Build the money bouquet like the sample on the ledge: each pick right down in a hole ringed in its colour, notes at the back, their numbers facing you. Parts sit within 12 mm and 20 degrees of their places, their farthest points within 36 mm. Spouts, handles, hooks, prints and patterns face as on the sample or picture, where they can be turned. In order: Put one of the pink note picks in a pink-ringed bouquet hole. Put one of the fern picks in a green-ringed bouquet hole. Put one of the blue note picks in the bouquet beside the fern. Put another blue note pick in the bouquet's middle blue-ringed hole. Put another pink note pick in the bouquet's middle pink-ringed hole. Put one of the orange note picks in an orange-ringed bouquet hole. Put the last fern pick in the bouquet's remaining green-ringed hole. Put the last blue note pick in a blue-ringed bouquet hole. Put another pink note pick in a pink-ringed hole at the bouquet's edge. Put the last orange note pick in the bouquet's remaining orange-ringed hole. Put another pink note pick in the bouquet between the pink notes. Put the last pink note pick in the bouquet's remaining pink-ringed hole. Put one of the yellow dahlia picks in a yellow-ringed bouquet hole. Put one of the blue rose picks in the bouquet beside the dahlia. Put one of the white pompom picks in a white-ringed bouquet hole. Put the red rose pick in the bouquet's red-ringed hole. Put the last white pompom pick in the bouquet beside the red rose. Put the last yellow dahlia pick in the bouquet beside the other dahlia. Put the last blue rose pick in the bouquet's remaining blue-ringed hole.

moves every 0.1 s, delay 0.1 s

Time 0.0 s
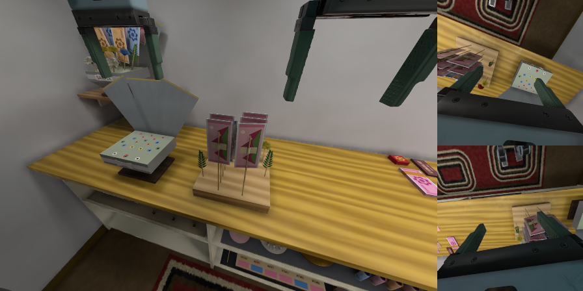C536 R537516294500600501401500516110e594492254 L453515330501600500401501515110e405497282 E509536

hold
R500497499e501503504 L500497499
R499491499e500506511 L500491499e500491497
R499484499501500500500e499501513 L500483499501500500500e501483496
R500478498e498489505 L500476498e502478496
R500472498e496479498 L500471498501500500500e504476496
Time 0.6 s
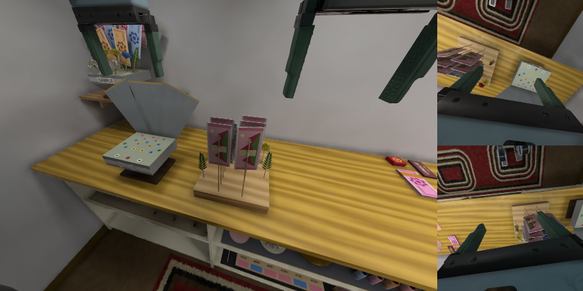C536 R537515296500600502401500516110e594497259 L453514332501600501401500515110e406497283 E509536

R500471498501500500500e495476496 L499471498e504476496
R499476499e497477495 L500475499e503477495
R499478499e497477494 L500478499e503478495
R500479499e497478494 L500479499501500500500e503478495
R500480499e497479493 L500480499e503479494
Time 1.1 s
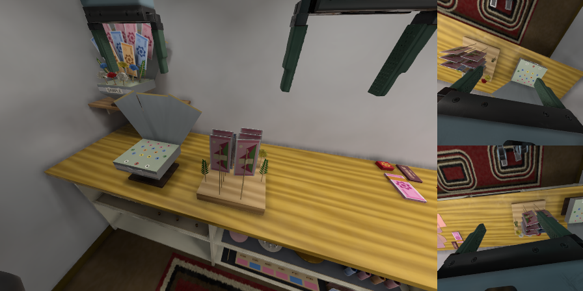C536 R538515302500600503401499516110e593498264 L454514338501600502401500515110e409498287 E509536

R500480499501500499500e496479493 L500480500e505479494
R500479500e494479492 L500479500e508479493
R500481501500500500500e493480491 L500481501e510479492
R501487503499500500500e493482490 L500488503499500500500e513481491
R501493505498500501500e493486491 L501495505498500500500e515487492
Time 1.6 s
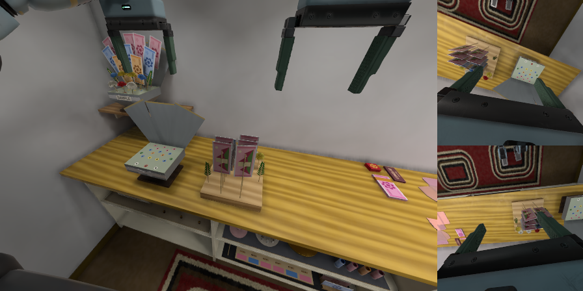C536 R540517313501600503401500516110e593502271 L456516349501600502401501515110e414501295 E509536

R501502506498500501500e495496496 L501504506498500501500e512496498
R501503505 L500504504499500500500
R501505503499500500500
L499498500
hold
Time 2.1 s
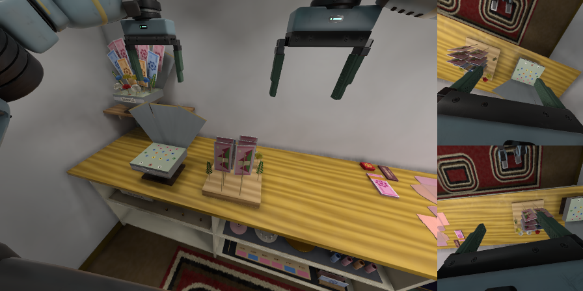C536 R541522321500600500401499516110e591503275 L457521357501600499401501515110e420502299 E509536

hold
B500501500
B501503500
R499499500 B503506499
B504508499
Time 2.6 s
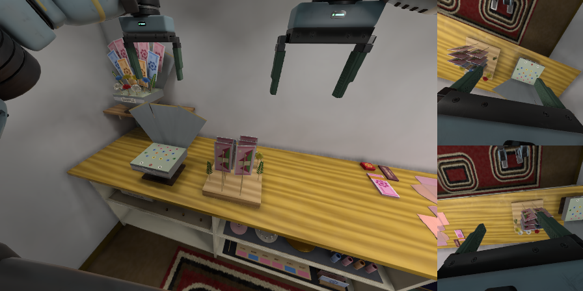C536 R541521321500600501401499516110e591503275 L457521357501600500401501515110e420502300 E509536

B504511499
B505513498
B506515498
B507517498
B508520497
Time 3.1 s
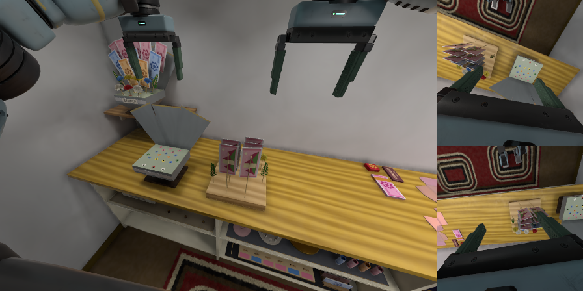C536 R541521321500600501401499516110e592503275 L457521357501600500401501515110e421502299 E509536

B510522497
B510524497
B511526497
B512528496
L500499500 B512530496
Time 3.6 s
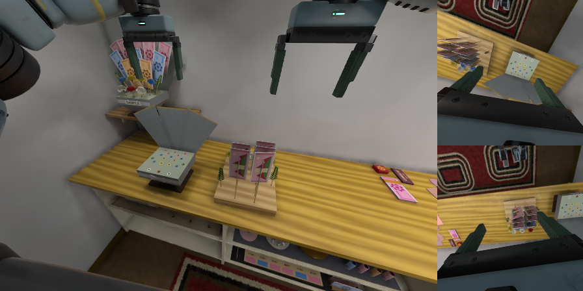C536 R541521321500600501401499516110e593503274 L457521357501600500401501515110e421502299 E509536

B513531496
B514532496
B514534495
B514536495
B515537495
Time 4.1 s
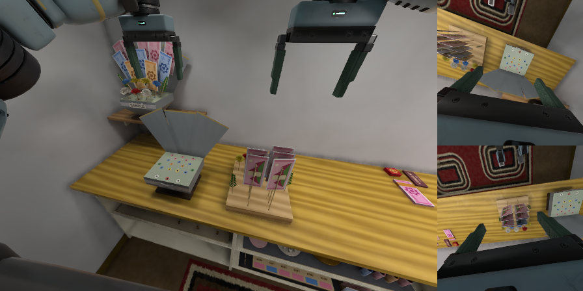C536 R541521321499600501401499516110e591503275 L457521357501600500401501515110e420502300 E509536

B516537495
B516537495
B516538495
B516539495
B516540495
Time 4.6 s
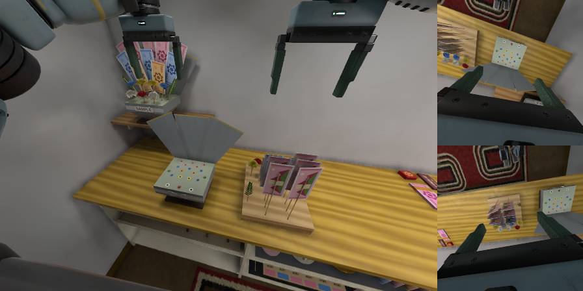C536 R541521321500600501401499516110e591503275 L457521357501600500401501515110e420502300 E509536

B516540495
B517539495
B517539495
B516539495
B516538495
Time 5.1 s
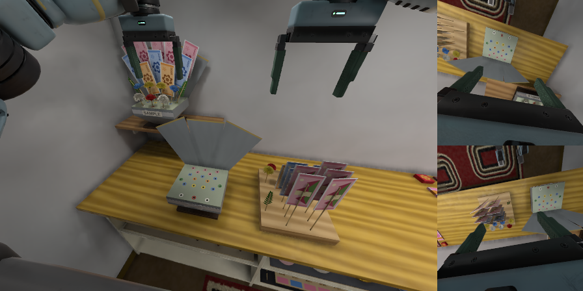C536 R541521321500600501401499516110e591503275 L457521357501600500401501515110e420502299 E509536

B516537495
B515537495
B514536495
B514534495
B514533495
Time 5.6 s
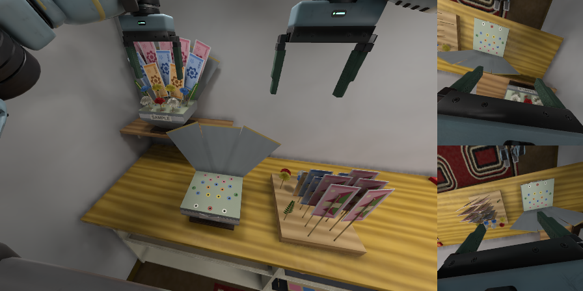C536 R541521321500600501401500516110e593503274 L457521357501600500401501515110e422502298 E509536

B514532496
B513531496
B512529496
B511527497
B510525497
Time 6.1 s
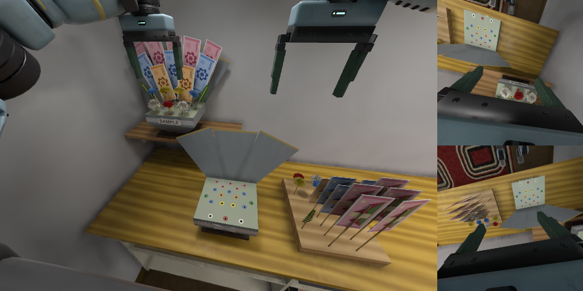C536 R541521321500600501401500516110e593503274 L457521357501600500401501515110e422502299 E509536

B509523497
B509521497
B508519497
B507517498
B506514498
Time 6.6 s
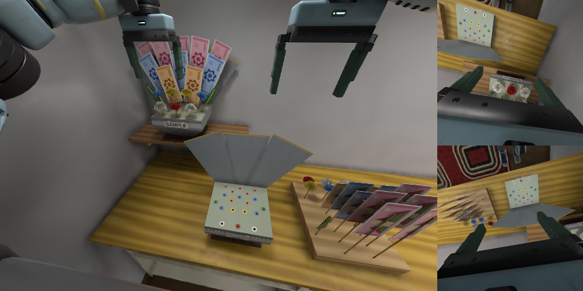C536 R541521321500600501401500516110e592503274 L457521357501600500401501515110e421502299 E509536

B505512499
B504509499
B503507499
B502504499
B501502500
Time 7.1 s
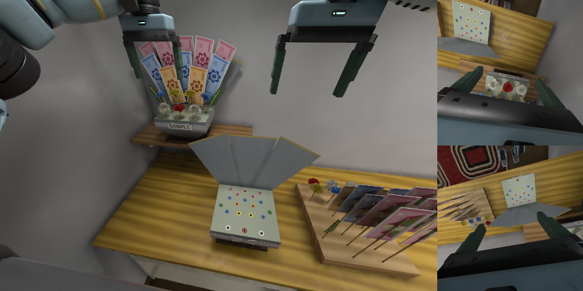C536 R541521321500600501401500516110e591503275 L457521357501600500401501515110e420502300 E509536

hold
hold
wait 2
E499500
E486502
E458507
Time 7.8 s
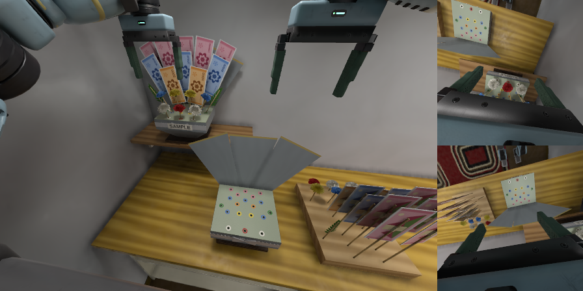C536 R541521321500600501401500515110e591503275 L457521357501600500401501515110e420502299 E509536

E425513
E400517
E392518
E406515
E437510
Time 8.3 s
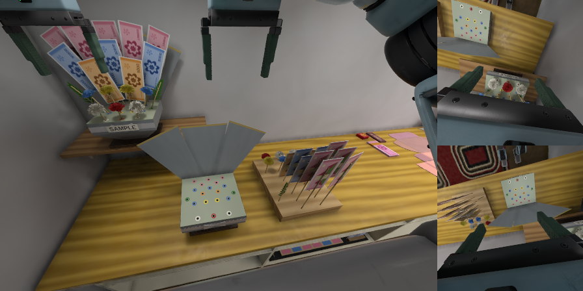C540 R496519331499600501404500472110e561501311 L405519328501600500404501471110e396500260 E484540

hold
hold
hold
hold
hold
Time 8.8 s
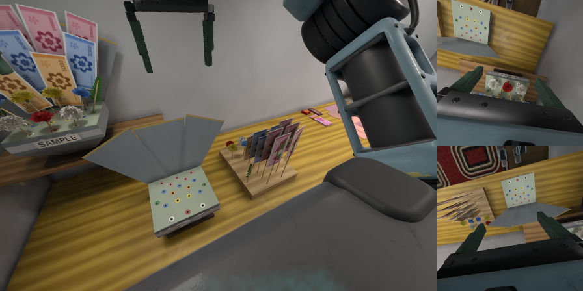C541 R479519330499600500410500457110e547500320 L389518312501600500410501456110e392500243 E474541

hold
R508508502500504500460e512499501 L499500499
R517517504501510499460e524497500 L497500498
R521520505502519498460e527491495 L495501497
R521519505503527498460e525483488 L493500495
R518519504503532497460e520488490 L490503494
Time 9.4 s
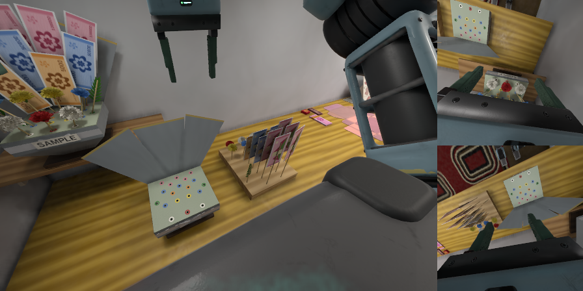C541 R487527331502600503402503483059e557496318 L387519310501600500410501456110e390500242 E474541

R515516503504533497460e512493494 L487502493
R513514504505533497470e509496496 L486502492
R513513504505534497500e508495495 L485502492
R513513503506534498500e507494494 L484502491
R512513502507533498500e506494494 L484502490
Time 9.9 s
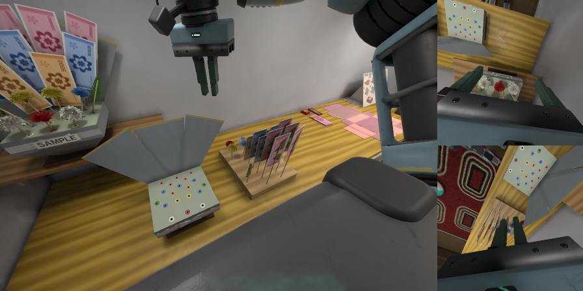C541 R495535333511599508411506546014e563493315 L379520306501600500410501456110e386501238 E474541

R511511502508533499500e506493493 L484501490
R511513503507533499500e503497497 L484505491
R511511503508533499500e502498498 L484502491
R511511502509533499500 L485501491500501501500
R511512502510533500500 L486502492
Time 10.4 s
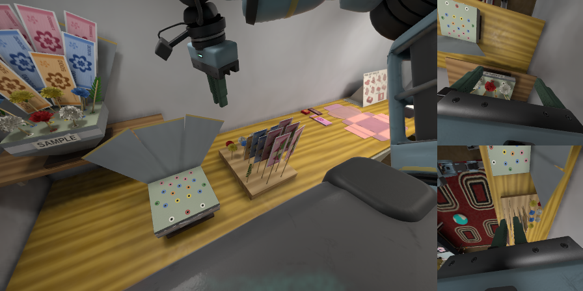C541 R501542334520597513456497590014e565491312 L371521300500600500410501457110e382503233 E474541

R510511502511533501500 L488501492e497498494
R510511502511533501500 L489501493
R510511502511532501500e502501501 L491502495
R510512503511532501500e501503502 L493502497
R511512503512532502500e503503503 L496501499
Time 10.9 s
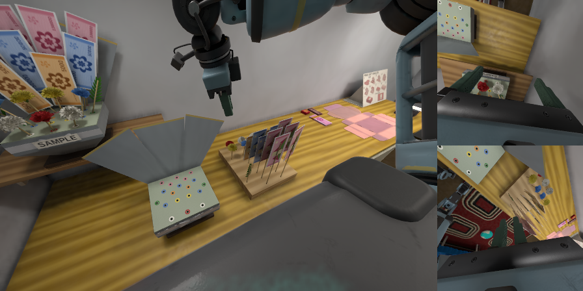C541 R506548336528594519516476596014e566490311 L365522297500600501410500457110e380503230 E474541

R511511502513531503500e504504503
R511511501514531503500e503502502
R511512502514532503500e502501501
R511510503514531504500e504504503
R512511502514530504500e506506505
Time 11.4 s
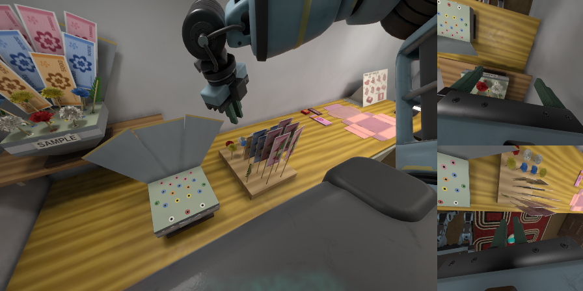C541 R512554337534591524567458561014e568491312 L365522297500600501410500457110e380503230 E474541

R513512503515531504500e504503502
R514510503516530505500e506504502
R514510502516530505500e508506504
R515512503515530506500e506504502
R516511505516530506500e507504501
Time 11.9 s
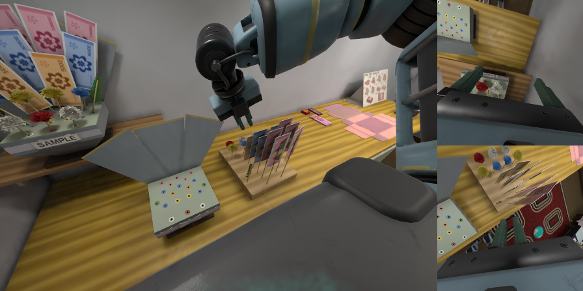C541 R520561338541587528590457502014e572494313 L365522297500600500410500457110e380503230 E474541

R517510504517529505500e509509505
R518512504517529505500e507510506
R519512505518529505500e505503501
R520511506518529504500
R521509505519528502500e505507504 L500498499500500500500
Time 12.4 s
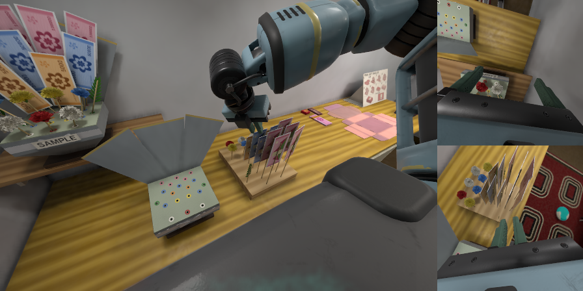C541 R530567341549581531577476441014e575497315 L365522297500600500410500457110e380503230 E474541

R524511505519527501500e506513508
R527513507518524500500
R527514508516519498500
R523512507511512498500
R517512505505506499500
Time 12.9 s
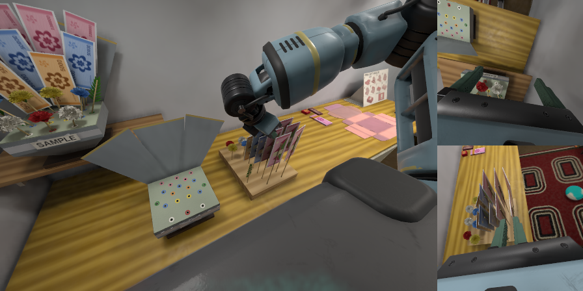C541 R543573344561572533549498413014e578501317 L365521297500600500410500457110e380503230 E474541

R509508503502503500500
R503503501
R500500500
hold
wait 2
R503503502
